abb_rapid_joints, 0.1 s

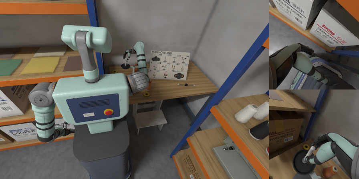R joints 47 27 13 88 94 -123 42, 569 -253 1019, -13 34 -93, 93 37 1, 31, tips 12 18 105, 20 61 105, 5 61 105. L joints -10 18 -5 53 94 -47 30, 195 262 505, 6 -90 -43, -42 -42 81, 81, tips 13 10 103, 18 -89 104, 3 -89 105. Torso joints 264. Base. Camera -460 -79 1657, 69 -19 -70, -21 -98 6
T_ROB_R: MoveAbsJ [47.3,27.3,12.6,87.6,94.1,-123.2,42.3], vmax, fine, tool0;
T_ROB_R: g_MoveTo 30.6;
T_ROB_R: Set_thumb [12.0,17.8,104.6];
T_ROB_R: Set_index [19.8,60.9,104.9];
T_ROB_R: Set_middle [5.0,61.1,104.8];
T_ROB_L: MoveAbsJ [-10.1,17.8,-5.4,52.7,94.1,-46.7,30.3], vmax, fine, tool0;
T_ROB_L: g_MoveTo 80.6;
T_ROB_L: Set_thumb [12.8,10.3,103.3];
T_ROB_L: Set_index [17.8,-89.0,104.3];
T_ROB_L: Set_middle [3.4,-89.5,105.3];
Set_torso [263.7];
Set_base [0.0,0.0,0.0];

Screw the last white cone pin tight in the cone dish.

T_ROB_R: MoveAbsJ [47.6,27.3,14.9,82.9,99.1,-122.7,42.9], vmax, fine, tool0;
T_ROB_R: Set_thumb [12.1,17.9,104.7];
T_ROB_R: Set_index [19.7,61.0,104.9];
T_ROB_R: Set_middle [5.2,60.4,104.8];
Set_base [0.0,-0.1,0.0];
